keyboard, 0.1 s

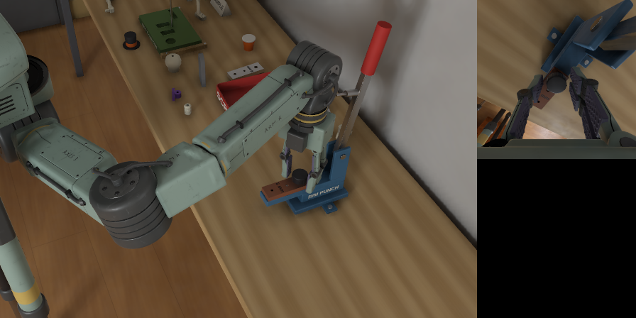R 128 846 798, 0 100 0, 87 0 -49, 43. Base. Camera 927, 1 71 70, 100 -1 0

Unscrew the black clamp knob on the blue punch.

> x38
